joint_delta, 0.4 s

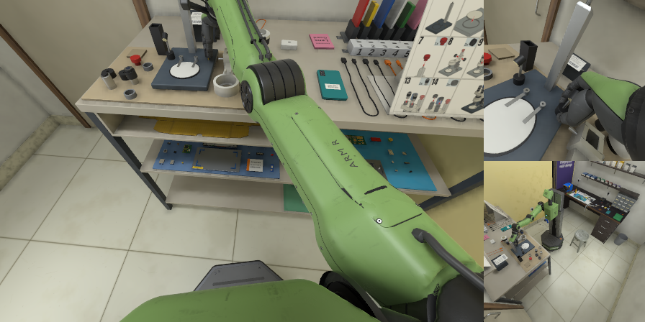R joints 85 -14 26 -68 11, 786 31 59, 8 16 -98, 99 8 9, 18, tips 14 31 124, 23 64 125, 7 63 126, -10 44 56. Torso joints 461. Base. Camera 122 -8 366, 57 -6 -82, -11 -99 0

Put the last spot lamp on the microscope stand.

R504498491501492485t501513496i499493498m500494498r500500500 B500500500
